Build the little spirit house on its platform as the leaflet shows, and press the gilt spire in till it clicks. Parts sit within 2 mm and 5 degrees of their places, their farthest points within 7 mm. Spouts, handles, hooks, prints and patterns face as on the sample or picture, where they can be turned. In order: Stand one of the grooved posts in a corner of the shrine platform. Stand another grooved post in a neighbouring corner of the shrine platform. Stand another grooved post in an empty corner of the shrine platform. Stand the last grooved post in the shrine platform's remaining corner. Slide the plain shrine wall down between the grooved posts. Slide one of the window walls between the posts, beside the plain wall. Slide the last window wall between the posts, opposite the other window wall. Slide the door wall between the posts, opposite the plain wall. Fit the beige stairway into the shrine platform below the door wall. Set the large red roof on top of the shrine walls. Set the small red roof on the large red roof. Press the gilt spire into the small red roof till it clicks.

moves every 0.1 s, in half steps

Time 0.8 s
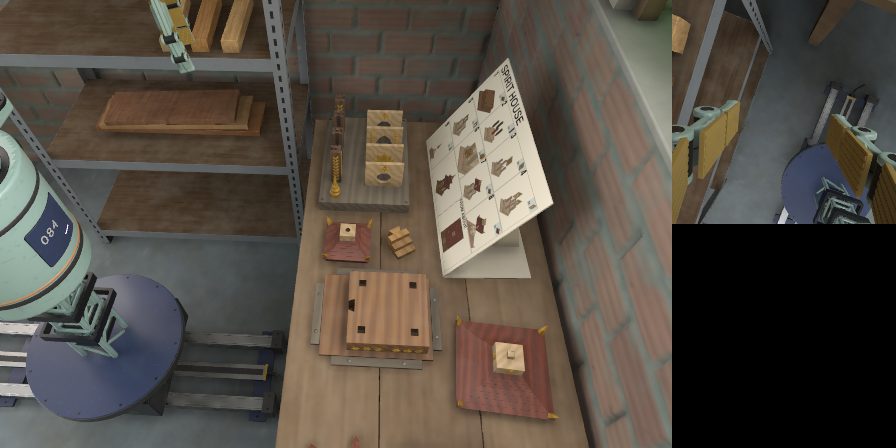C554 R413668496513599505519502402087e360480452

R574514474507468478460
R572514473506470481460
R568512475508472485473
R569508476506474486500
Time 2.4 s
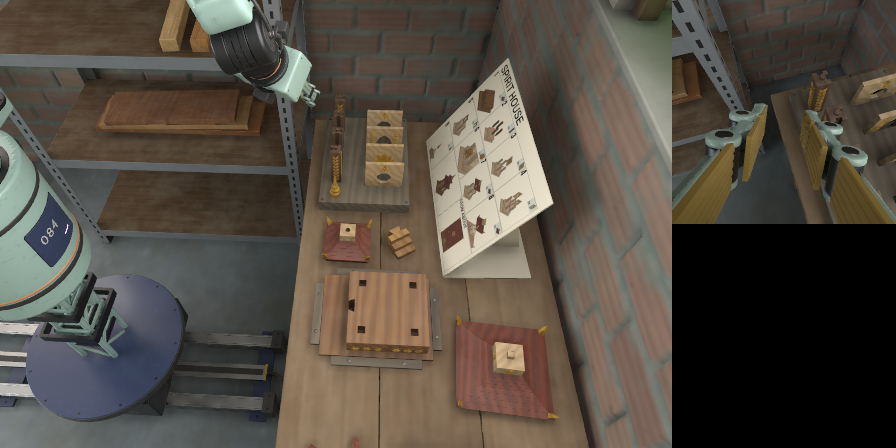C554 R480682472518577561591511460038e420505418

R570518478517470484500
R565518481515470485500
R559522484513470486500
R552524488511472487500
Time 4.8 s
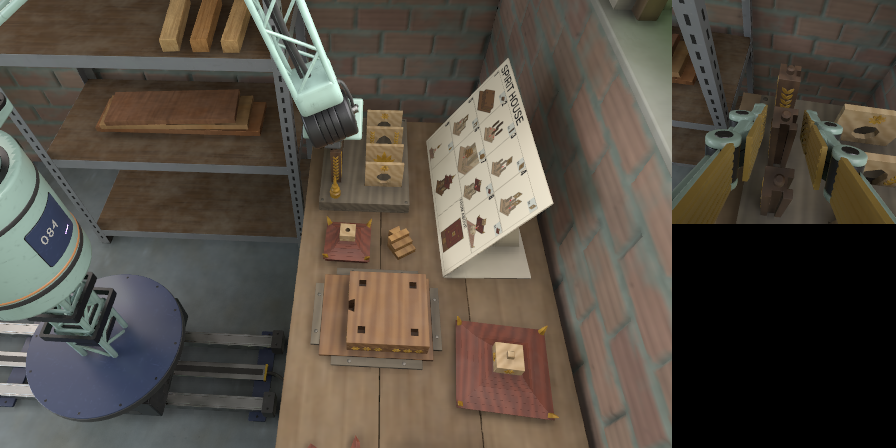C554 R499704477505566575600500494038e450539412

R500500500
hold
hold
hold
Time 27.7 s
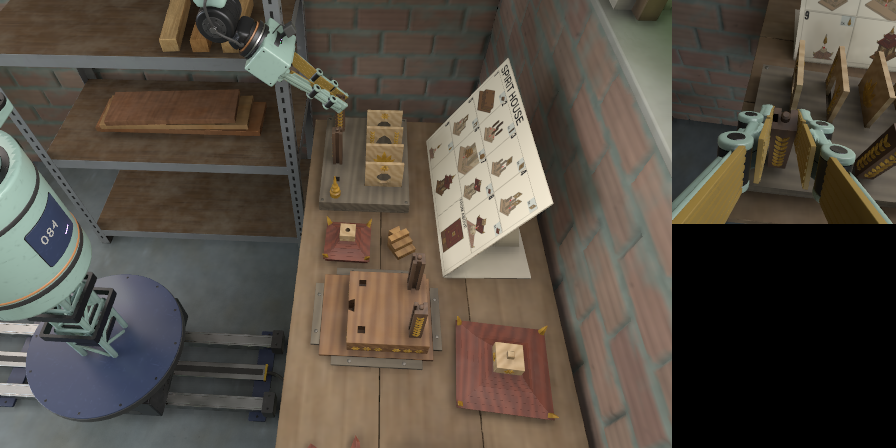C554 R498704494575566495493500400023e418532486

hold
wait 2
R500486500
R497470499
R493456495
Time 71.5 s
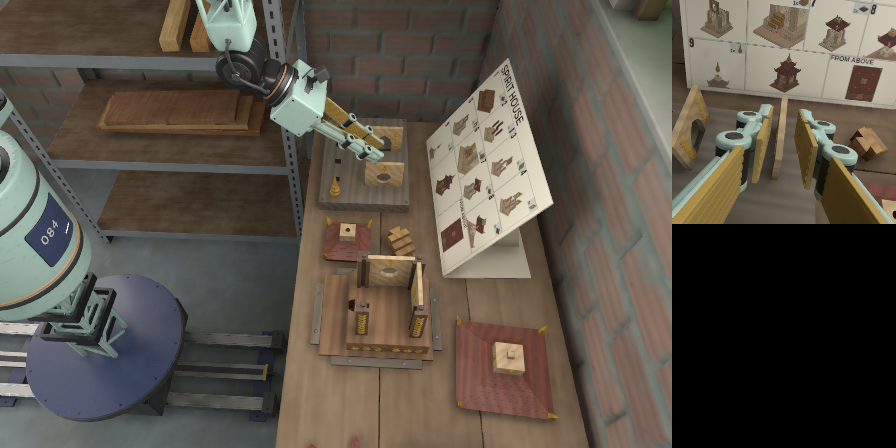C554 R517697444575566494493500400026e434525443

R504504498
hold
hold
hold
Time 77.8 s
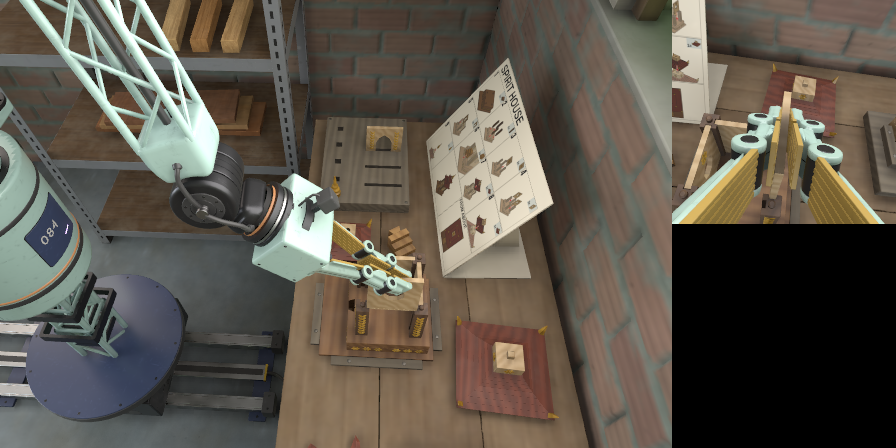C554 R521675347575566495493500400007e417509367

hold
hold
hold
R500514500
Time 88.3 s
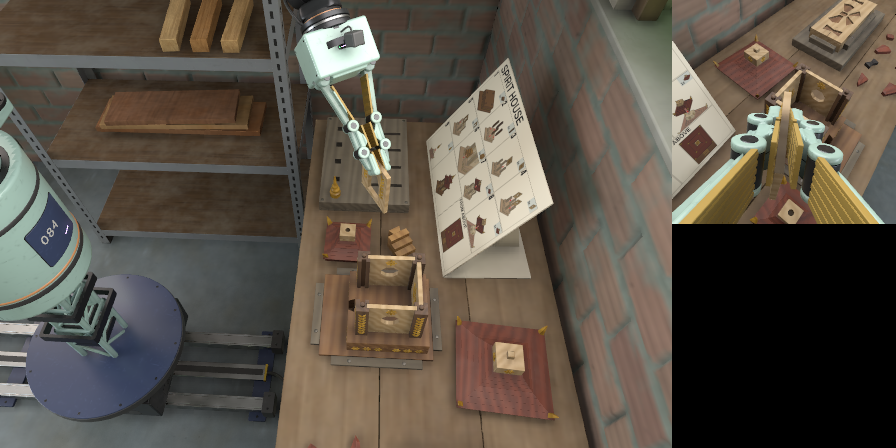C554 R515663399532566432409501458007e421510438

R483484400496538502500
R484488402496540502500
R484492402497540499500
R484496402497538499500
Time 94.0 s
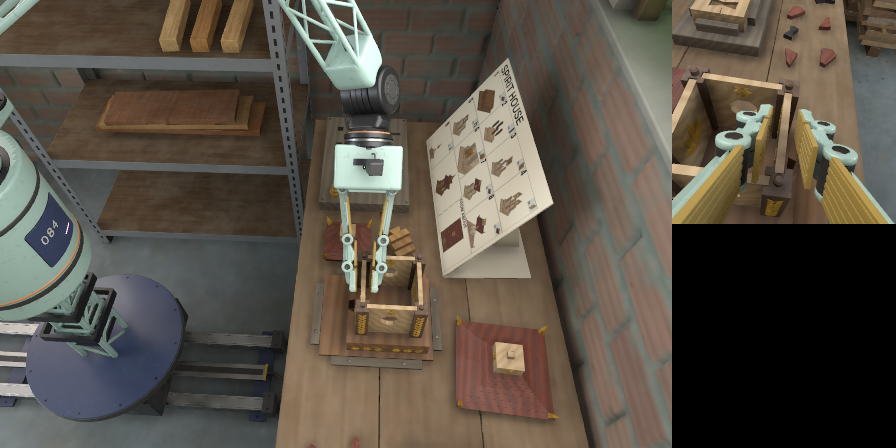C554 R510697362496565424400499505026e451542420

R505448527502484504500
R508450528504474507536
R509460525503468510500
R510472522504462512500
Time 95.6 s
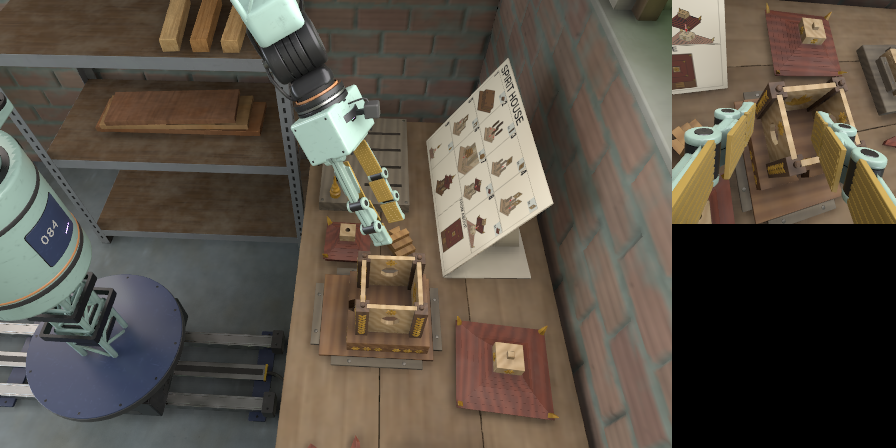C554 R520681382546580460464475410062e426510413

R516498521504456512500
R517500523502456512500
R517502523501454511500
R514502522500454509500
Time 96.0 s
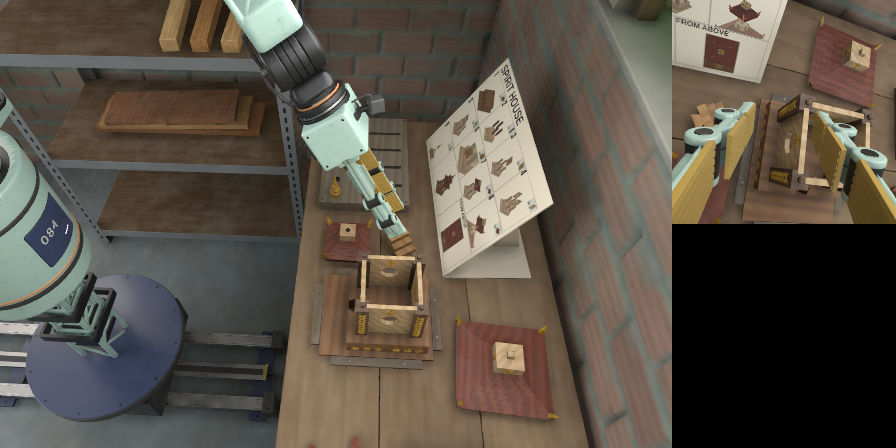C554 R523682387549584476499473404062e423508408

R514502522500454509500
R516504521499454510500
R514506517499454510500
R514508517499456510500
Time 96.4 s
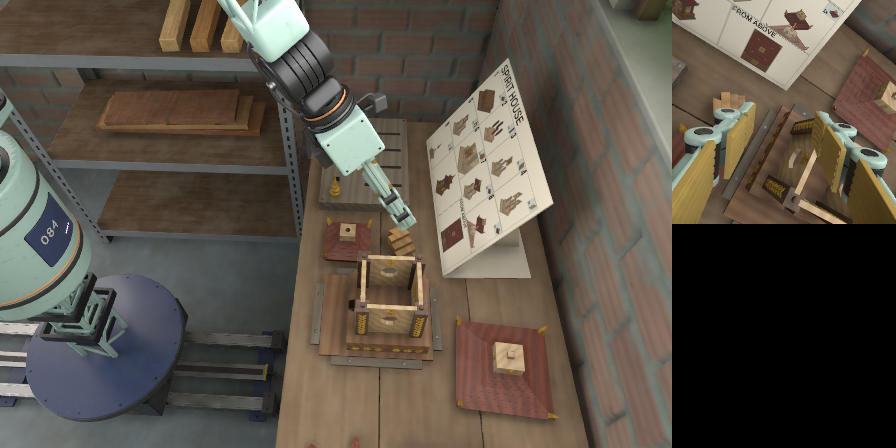C554 R525683391548587490533472410062e423508402

R514508517499456510500
R517508518497456511500
R516508517496454509500
R515510515496454509500
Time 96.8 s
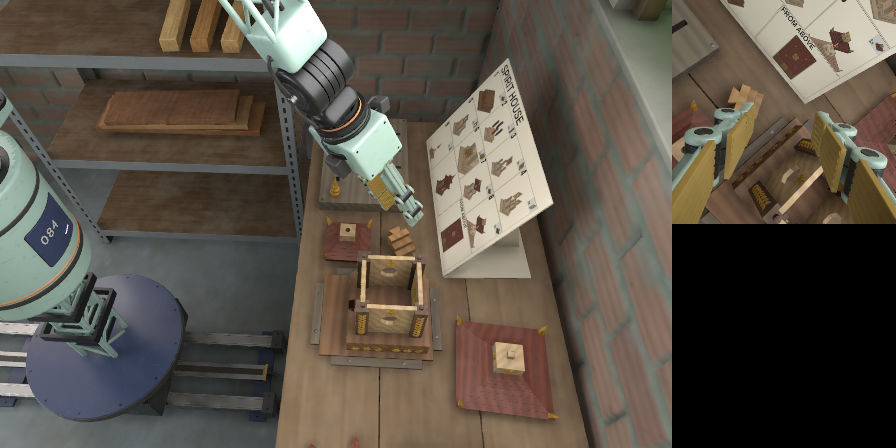C554 R527686394543590501560473425062e426511398

R514510517496456509500
R510514515494456510500
R508518511491456509500
R508520511493456508500
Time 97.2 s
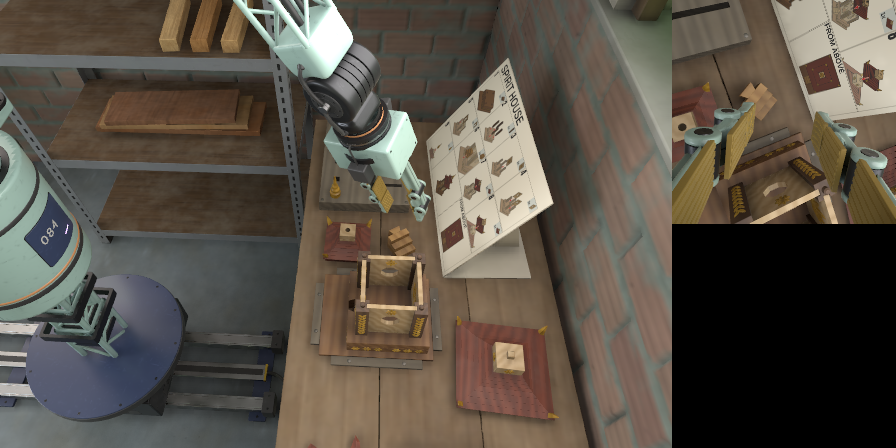C554 R530690397533594510585475455062e430515396

R508520511493456508500
R507520510491458509500
R506522511490458510500
R506522511490458510500
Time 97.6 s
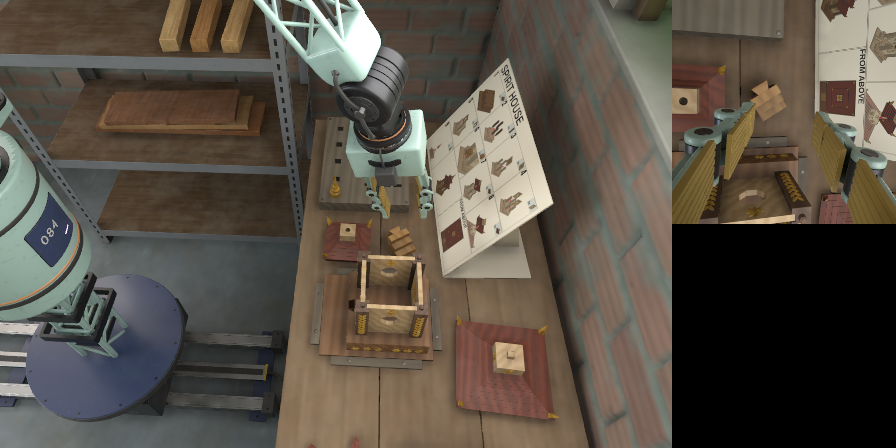C554 R531693400523597512596479483062e436521396

R505524509490458510500
R505524509488458511500
R506528511488458511500
R507530510488458511500
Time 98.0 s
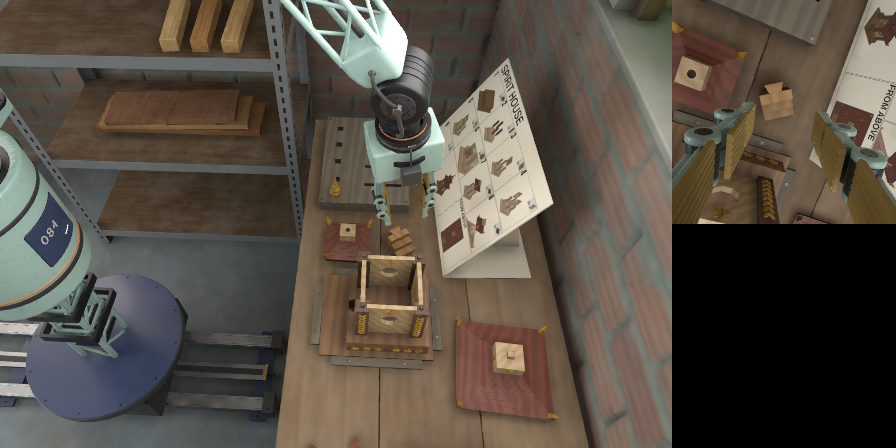C554 R532700402510599509597489520062e442528399

R505532509488460511500
R504532507487462509500
R503536505489470508500
R503536505491480505500
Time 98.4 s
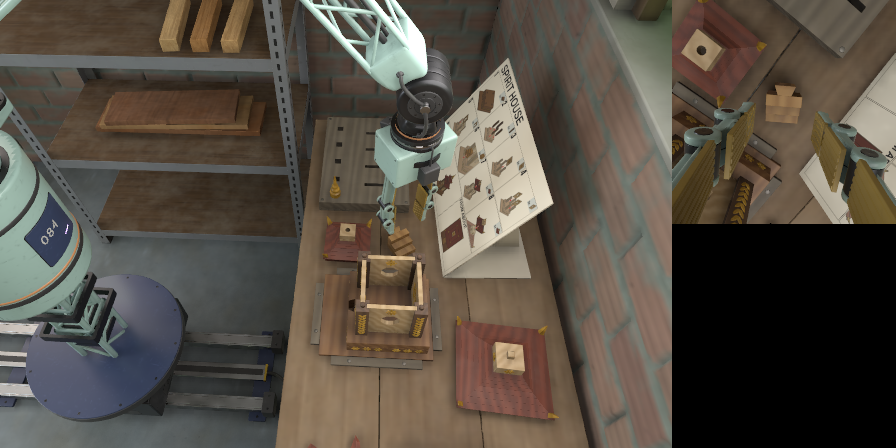C554 R533707403500600502589499545062e449537403

R504530503495490503500
R500518500
R500510500
hold
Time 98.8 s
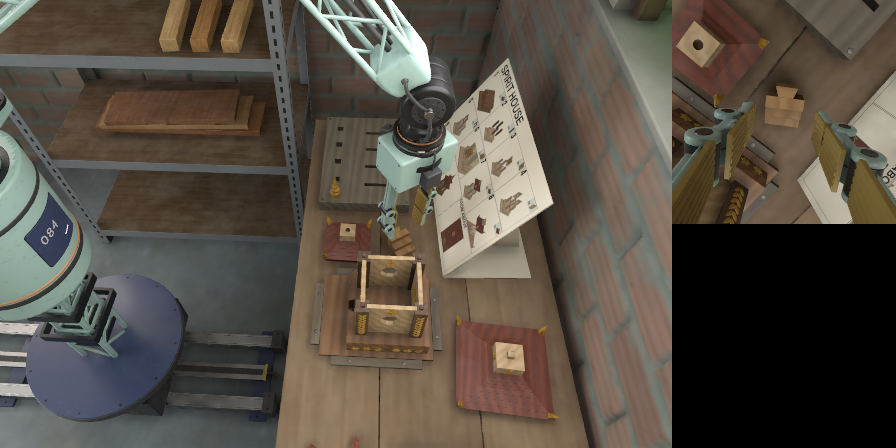C554 R533711403499600500588500547062e451541404

hold
hold
R499516498
R499534498
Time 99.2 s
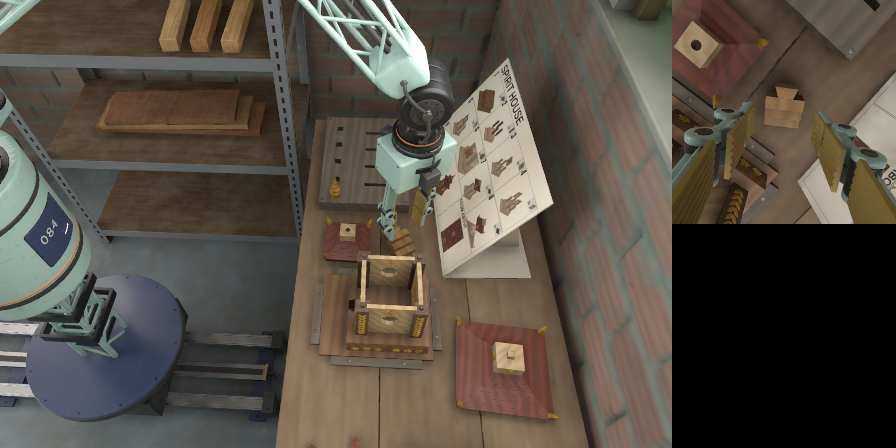C554 R533712403500600500588500547062e452542404

R500550500
R500550500
R500548500
R502542499
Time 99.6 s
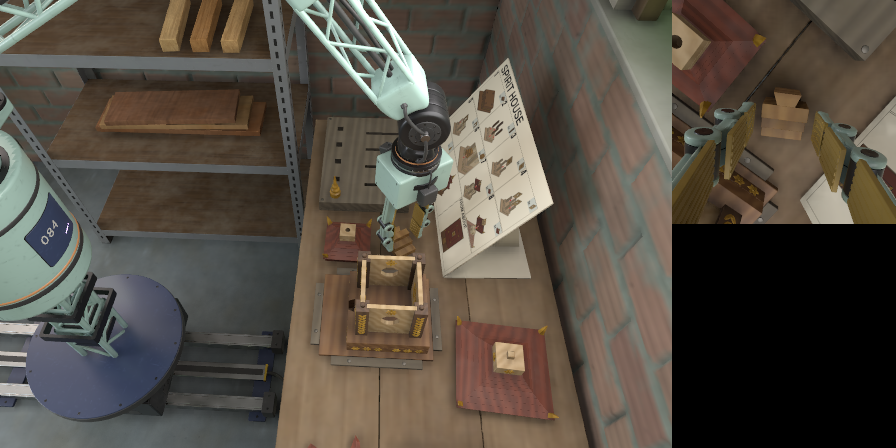C554 R533724403499600500588501547062e456549404

R500532500
R500524500
R500512500
hold
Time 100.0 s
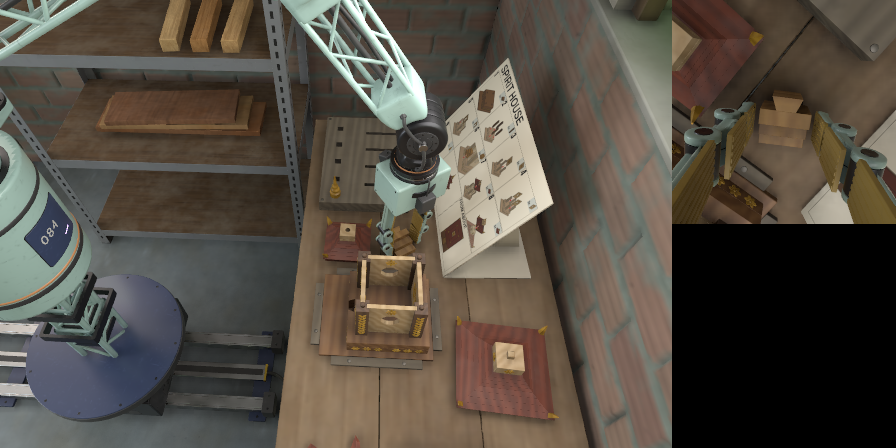C554 R533728403500600500588500547062e458552404

hold
R500500500500498500460
R500500500500498500460
R500500500500500500460
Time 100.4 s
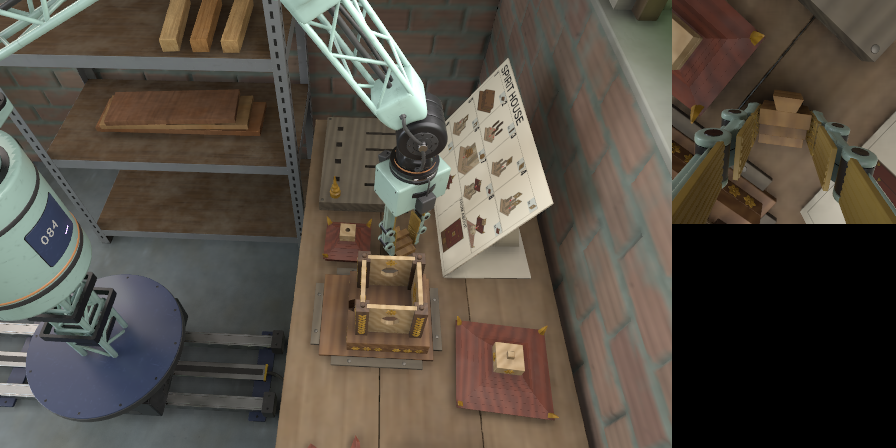C554 R533728403500600500588500548047e458552404

R500500500500500500460
R500500500500500500490
R500500500500500500490
R500500500500500500490
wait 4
R497482499500502500500
R493462499500506500500
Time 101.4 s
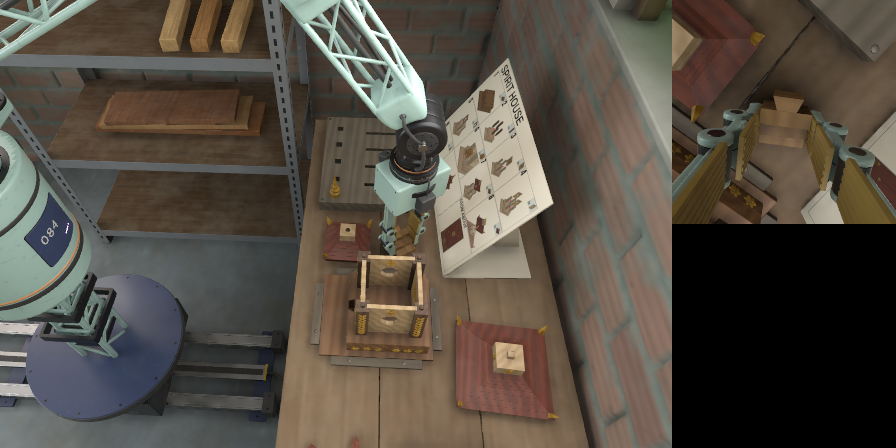C554 R533727403500600500588500548047e457551404

R479442502500516500500
R465438503501526502500
R455438501501532502500
R451444501502536504500
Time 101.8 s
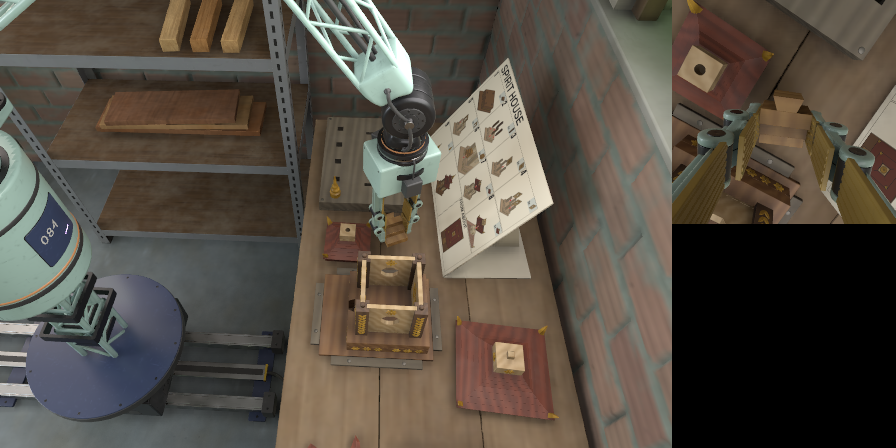C554 R526714403501600500595499531047e450538404

R449450502503538505500
R451454501501538506500
R453458501501538506500
R454462500501538506500
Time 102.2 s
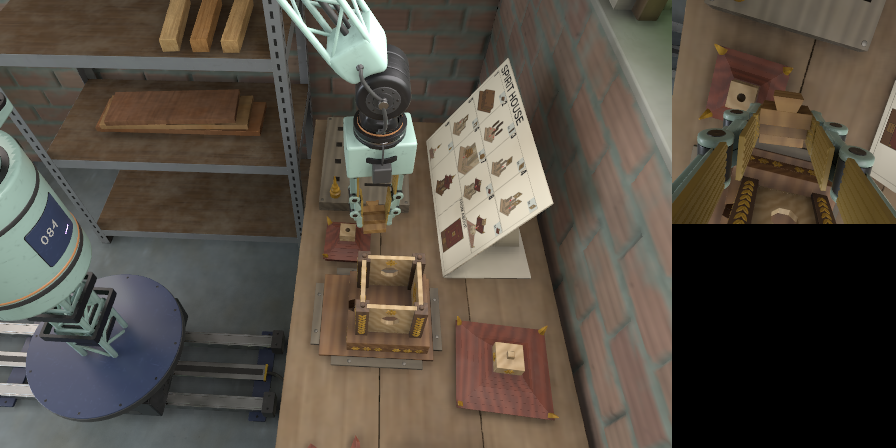C554 R516704404500600501600500503047e441527404

R454464495503538505500
R458466493502538504500
R460470492502536504500
R460472490500536504500
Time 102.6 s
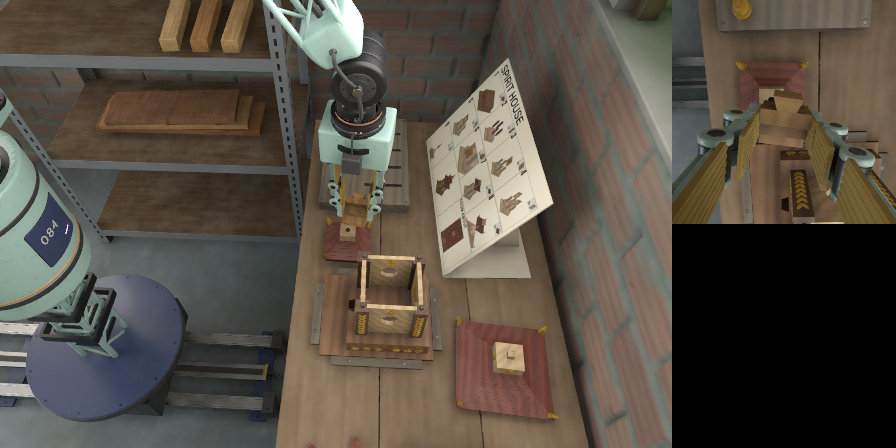C554 R507697403500600503597501478047e434518402

R463476486500538504500
R466480484502538504500
R470484482502538504500
R474486477502538504500
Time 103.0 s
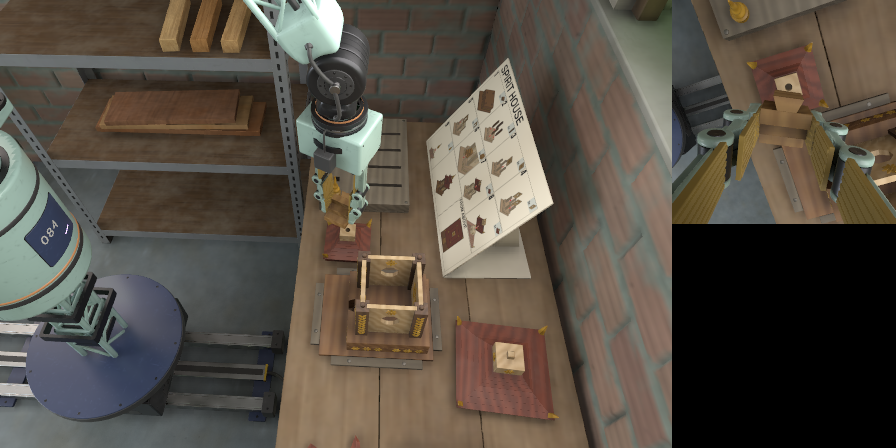C554 R499692399500600504585502448047e428513400

R475490475500536504500
R478496471500536504500
R481498469501536502500
R485502463501538502500
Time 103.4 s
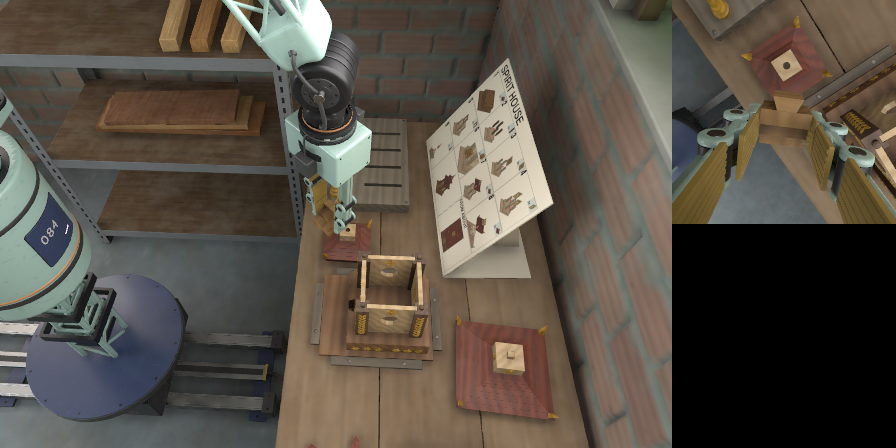C554 R494691393499600505567504426047e425510396

R487506459501538502500
R491512457499536503500
R495516453499536503500
R499520451499538503500
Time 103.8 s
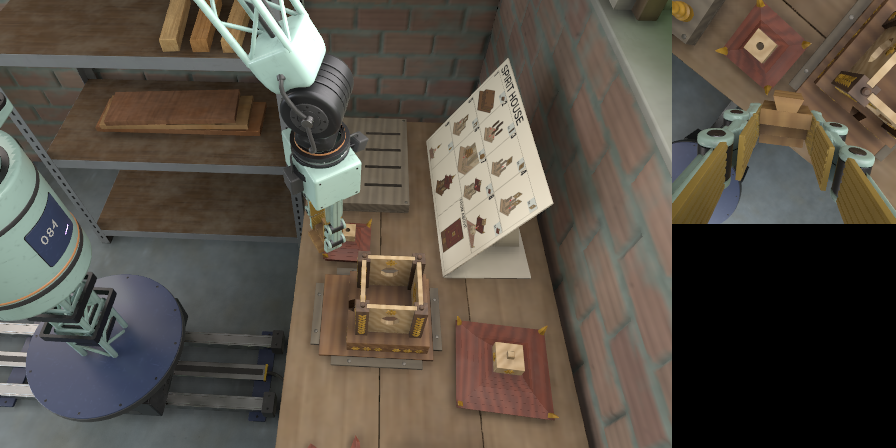C554 R492693384499600506543506410047e426511389

R500526445501538502500
R503530446500536500500
R506530444498534501500
R508528448498532501500
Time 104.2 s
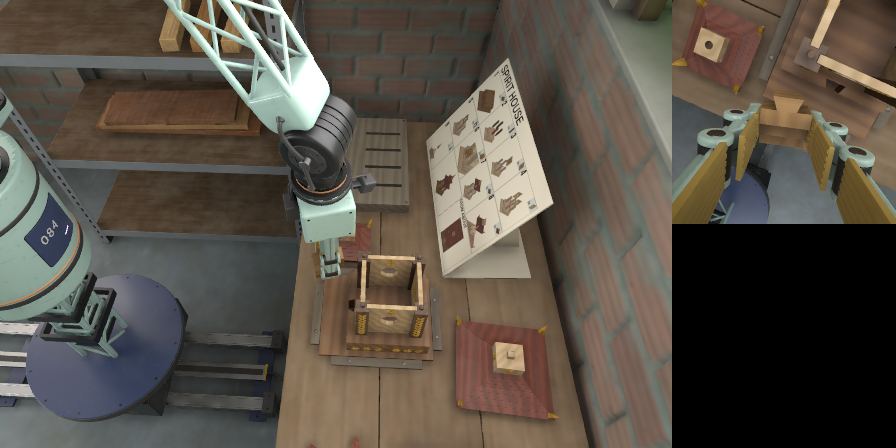C554 R492699372499600507517507402047e429516380

R509532450498532501500
R514534454499530498500
R519534467499520498500
R522532481497512499500
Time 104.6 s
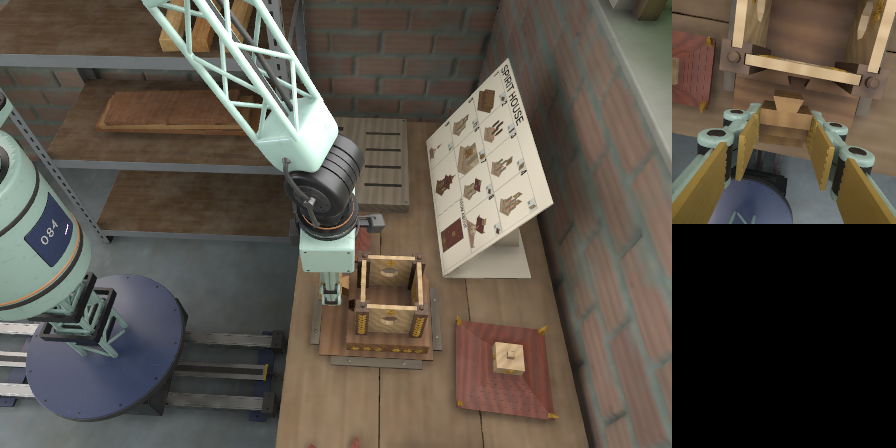C554 R495706362500600508496508400047e433523373

R516522491
R505512497
hold
hold
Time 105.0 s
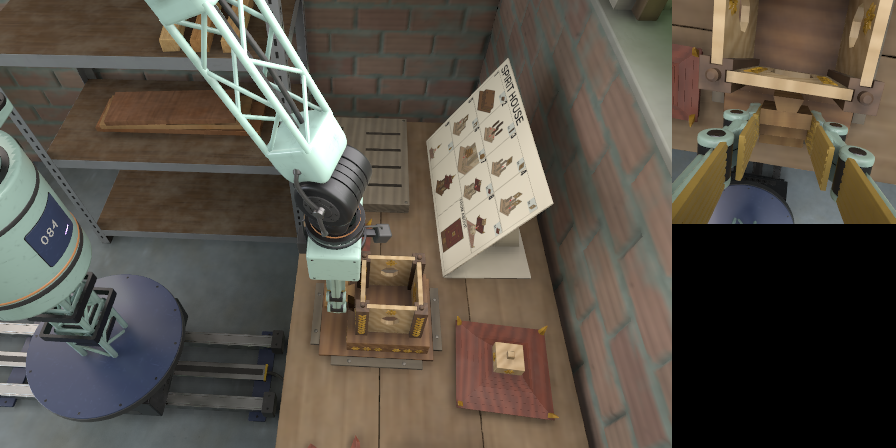C554 R497710361500600507494507400047e436526373

hold
hold
R500514500
R500528500
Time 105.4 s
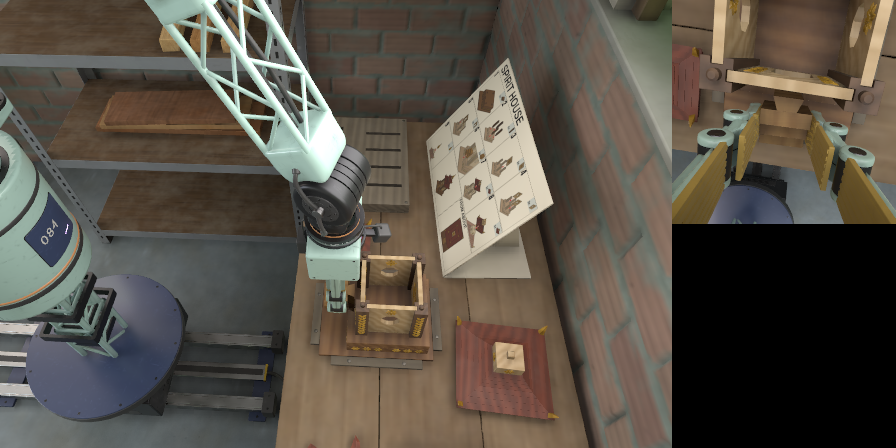C554 R497710361501600506494506400047e436526373

R500532500502500499500
R498524501
R500516500
R500512500
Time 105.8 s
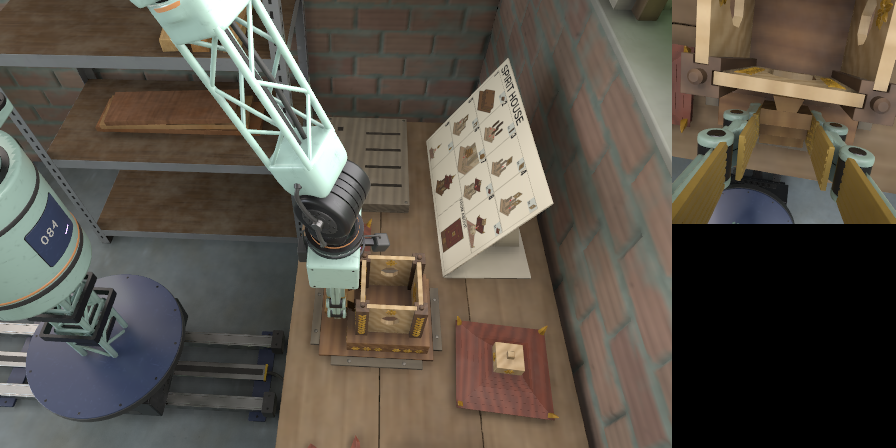C554 R497716361501600507494507400047e439530371

R500506496
R502504495
R501506497498500501500
R500506500496500500500
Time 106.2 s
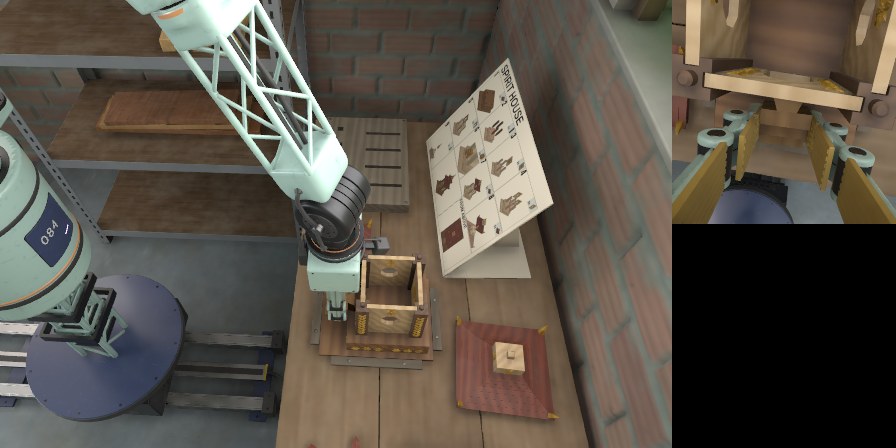C554 R498718361501600507494507400047e440531371

R500506500491500500500
R501508502491500500500
R500510504494500501500
R499510503497500499500
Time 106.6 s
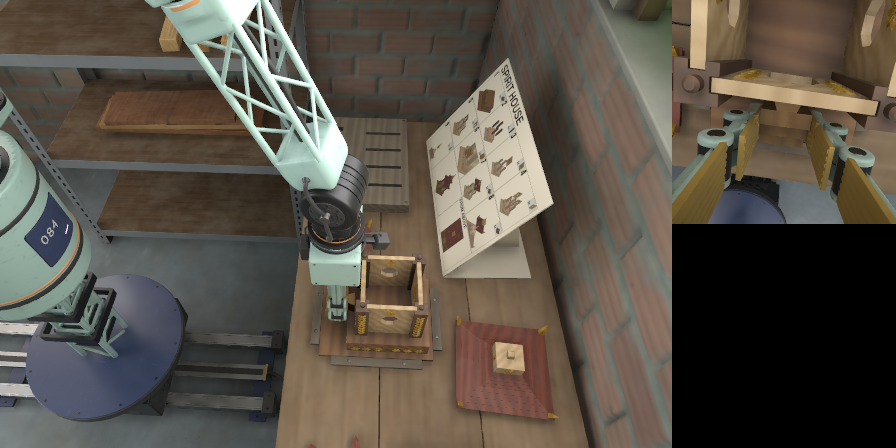C554 R498719361500600501494501400047e441532375

hold
hold
hold
hold
R500510500
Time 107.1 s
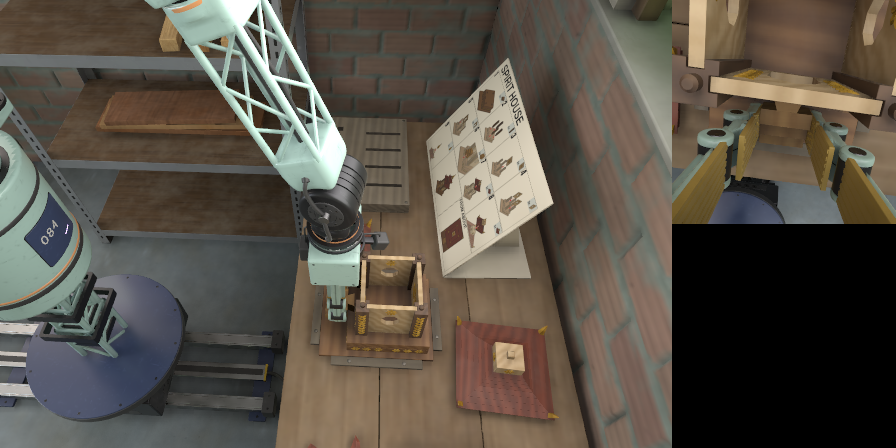C554 R498720361501600501494501400047e441532375

R500520500
R500526500498500501500
R500524500
R501520502
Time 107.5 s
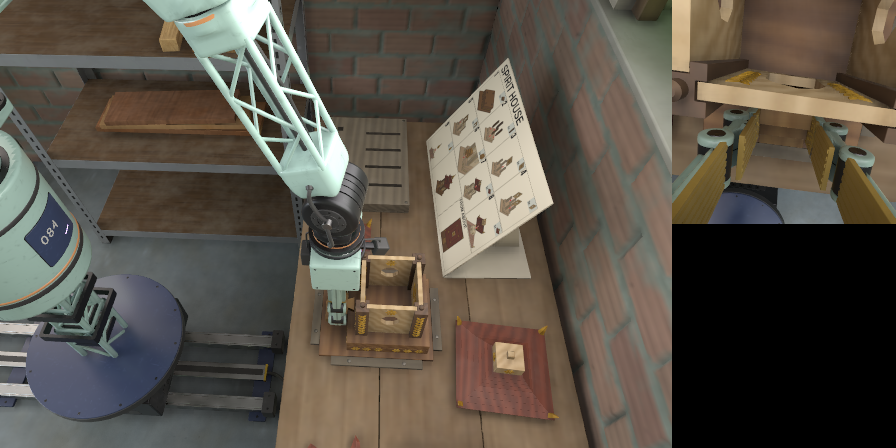C554 R498725361500600500494500400047e444536375

R500514500
R500506500
hold
hold
R500500500
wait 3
R500500500500500500514
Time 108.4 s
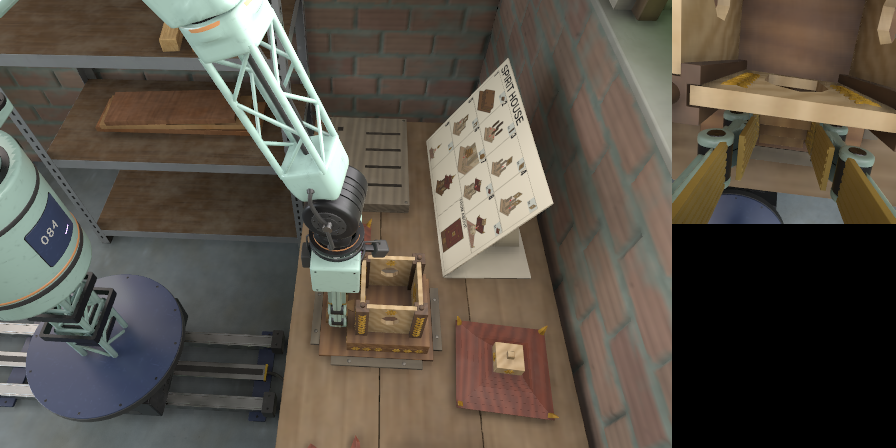C554 R498726361500600500494500400047e445537375

hold
hold
hold
hold
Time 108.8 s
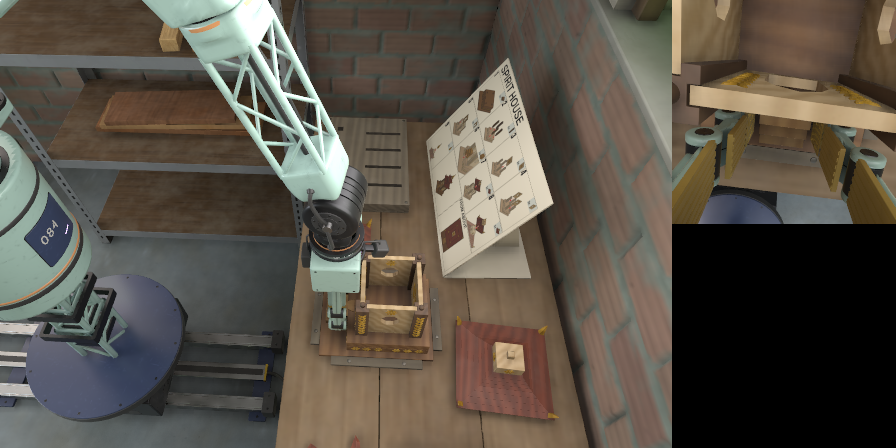C554 R498726361500600500494500400061e445537375

hold
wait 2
R500484500
R500466500
R494440501
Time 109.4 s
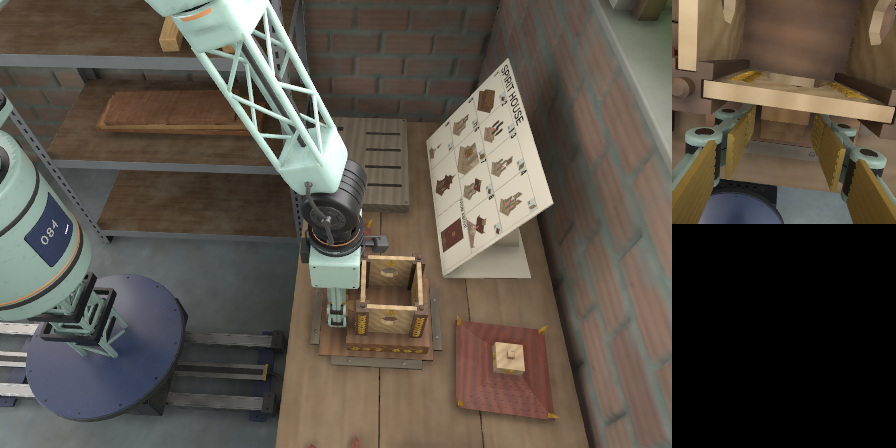C554 R497721361500600500494500400061e443534375

R488422499
R479406500500500500500
R476400502499500498506
R476398502496500493500
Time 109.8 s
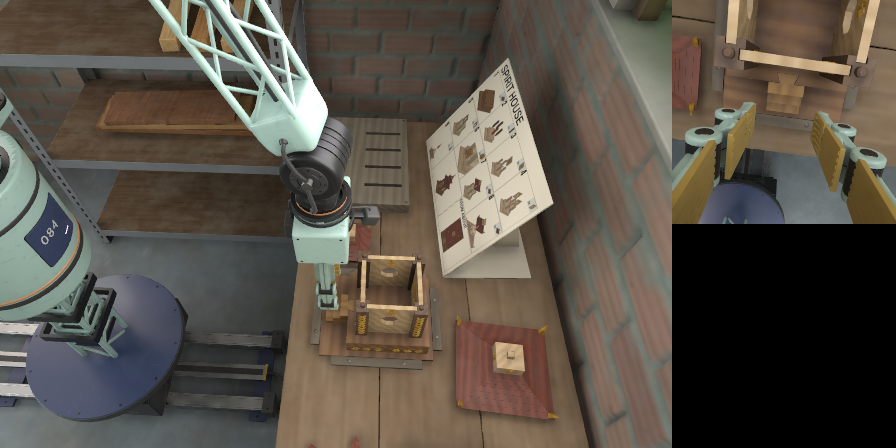C554 R493701362503600499494499400061e431519377

R488396499493500488500
R516406491491502480500
R549422481489502474500
R576448468490502473500
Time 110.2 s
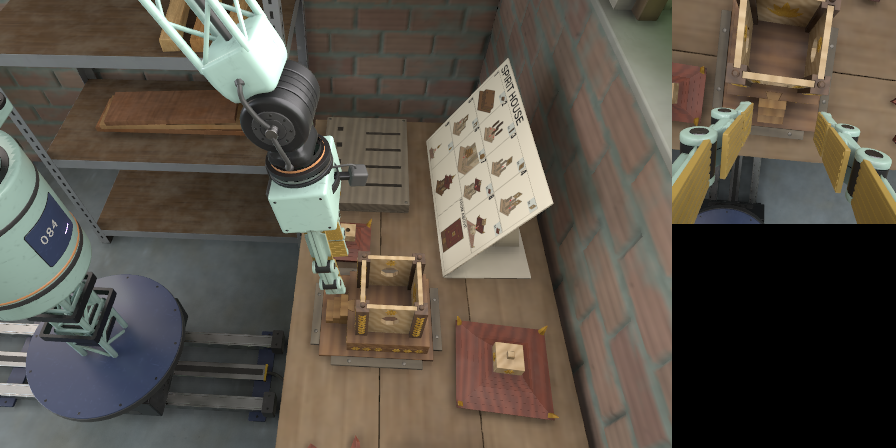C554 R499682359520598492492493401067e416504382

R594472463492502472500
R601488459493502474500
R602494461493502474500
R603498459495502473500
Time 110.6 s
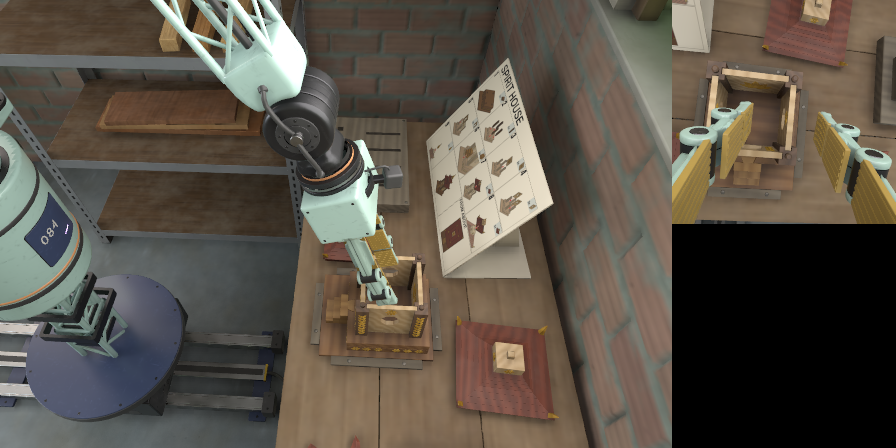C554 R520679351536592487489491401067e418506380

R601504459497502472500
R595506461497502474500
R587508463498502476500
R588514462500500475500
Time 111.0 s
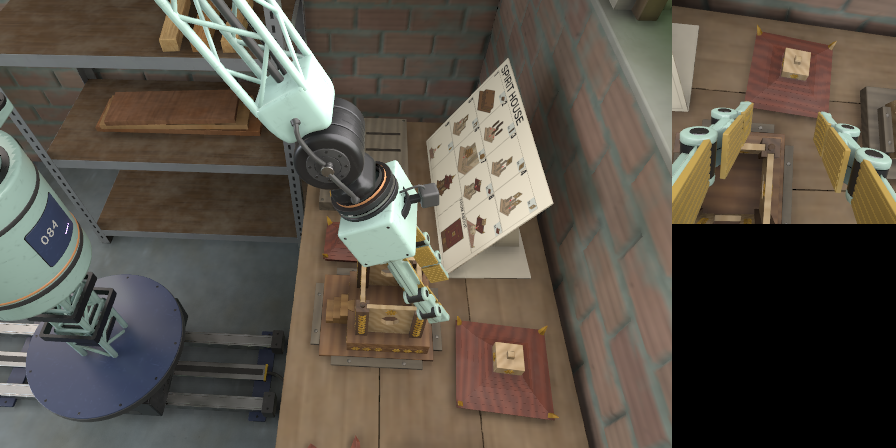C554 R540681344550586486486492401067e426514376

R592522460502500474500
R594536459505498475500
R587550460506498477500
R578562467505498479500
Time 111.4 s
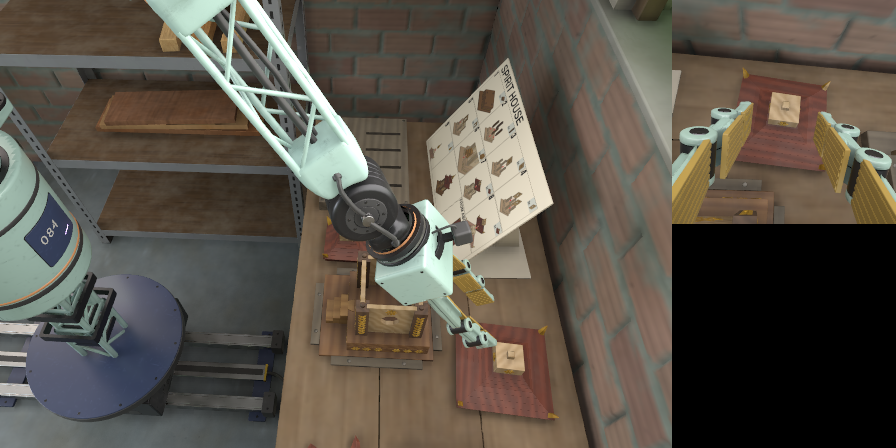C554 R558690336562578488485497401067e436528368

R568566475504498482500
R551560481504498486500
R533550489
R518534495
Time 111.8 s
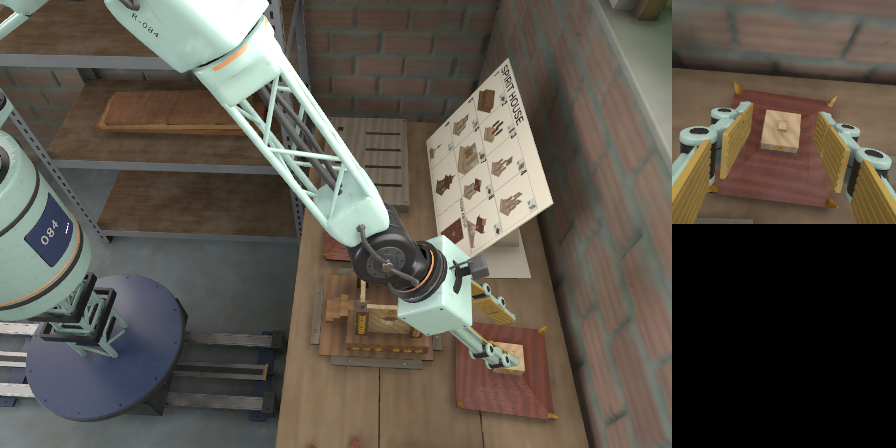C554 R568701333566574491486500401067e445542363

R508520498
R504510498
hold
hold
